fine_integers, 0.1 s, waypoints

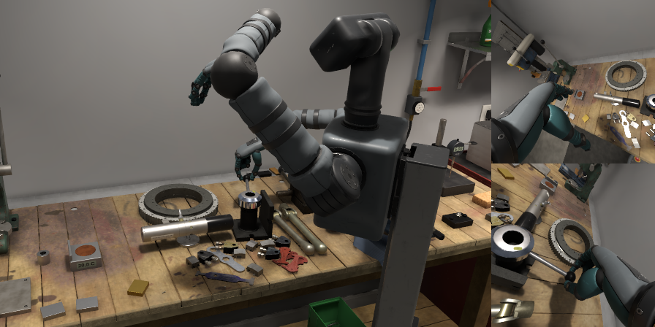R 453 -378 986, 0 0 -100, 88 47 0, 10, tips 16 30 124, 16 64 125, 6 45 63, -10 43 56, -22 42 51. L 383 -19 1339, 0 0 -100, -100 0 0, 96, tips 15 12 123, 21 -106 124, 4 -106 125, -13 -107 122, -28 -104 102. Camera -109 1028 1683, 34 -85 -39, -92 -39 5
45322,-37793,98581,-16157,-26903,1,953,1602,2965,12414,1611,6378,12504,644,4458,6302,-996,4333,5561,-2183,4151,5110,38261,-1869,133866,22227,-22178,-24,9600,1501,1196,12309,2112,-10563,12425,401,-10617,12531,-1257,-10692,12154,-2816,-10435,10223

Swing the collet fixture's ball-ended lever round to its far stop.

46408,-37100,98502,-14897,-27676,-58,0,1886,6189,11004,2120,3112,10917,645,4467,6304,-1024,4288,5549,-2145,4161,5131,38231,-1836,133878,22222,-22180,-1,9600,1501,1196,12309,2112,-10563,12425,401,-10616,12531,-1257,-10692,12153,-2816,-10435,10224
